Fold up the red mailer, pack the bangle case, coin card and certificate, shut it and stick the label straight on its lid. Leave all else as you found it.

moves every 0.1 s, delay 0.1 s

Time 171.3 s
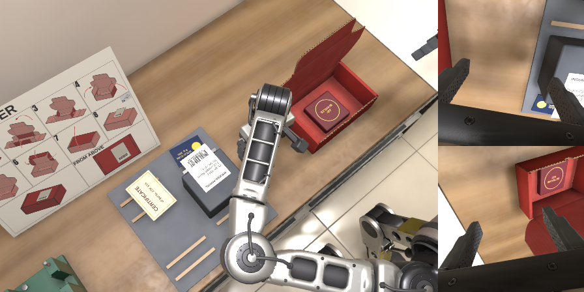C567 R615721404458591498433467433080e699710401 L516740348500600500417501445103e506697278

L432499514500502501500
L438500516500502501500
L450500515
L463502512
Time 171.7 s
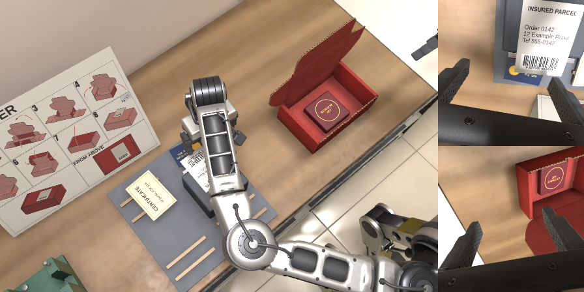C567 R615721404458591498433467433080e699710401 L486740353501600500415500447103e508697285

L478511508
L492523504
L498533502
L499535501
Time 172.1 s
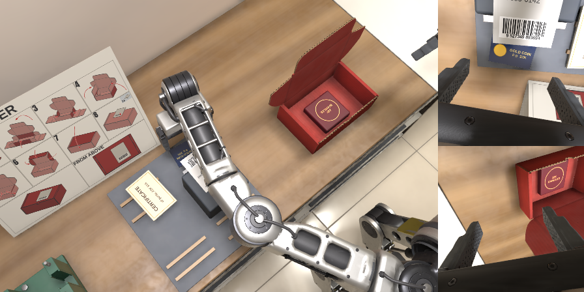C567 R615721404458591498433467433080e699710401 L475747356500600499415500447103e510701293

L501523501e499508496
L501508500e499500499
L500500500
hold
